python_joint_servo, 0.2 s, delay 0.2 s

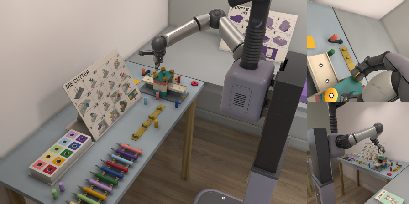R joints 119 38 54 99 -102 -89 123, 535 -200 167, 1 0 -100, 39 -92 0, 32, tips 12 17 104, 20 62 105, 5 62 106, -8 34 55. Torso joints 761. Base. Camera -127 1102 1007, 38 -72 -59, -88 -47 0
arm.servo_j([2.071, 0.660, 0.939, 1.725, -1.783, -1.557, 2.150])
arm.gripper.move(0.032)
arm.move_thumb(0.012, 0.017, 0.104)
arm.move_index(0.020, 0.062, 0.105)
arm.move_middle(0.005, 0.062, 0.106)
arm.move_ring(-0.008, 0.034, 0.055)
torso.move(0.761)
base.move(0.000, 0.000, 0.000)

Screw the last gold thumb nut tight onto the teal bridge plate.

arm.servo_j([2.154, 0.997, 0.869, 1.906, -2.022, -1.253, 1.621])
arm.move_middle(0.005, 0.062, 0.105)
arm.move_ring(-0.008, 0.034, 0.054)
